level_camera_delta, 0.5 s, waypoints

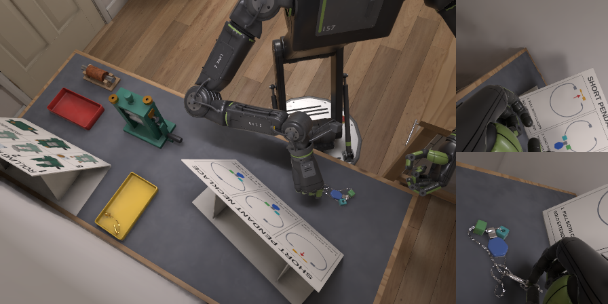R 125 993 332, 1 100 1, 25 0 -97, 0, tips 15 37 106, 19 54 109, 7 45 63, -10 43 56, -22 42 51. L 323 821 298, -100 6 -2, -4 -42 91, 7, tips 18 -31 106, 18 -63 108, 7 -43 74, -10 -40 66, -21 -39 59. Base. Camera 1871, -11 90 42, 99 12 0

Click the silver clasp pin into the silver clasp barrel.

R500530500500500500501t505521486i505479483m500500500r500500500l501499501 L500501499500500500499t500500500i500500500m500500500r500499500l501500500 B501500500
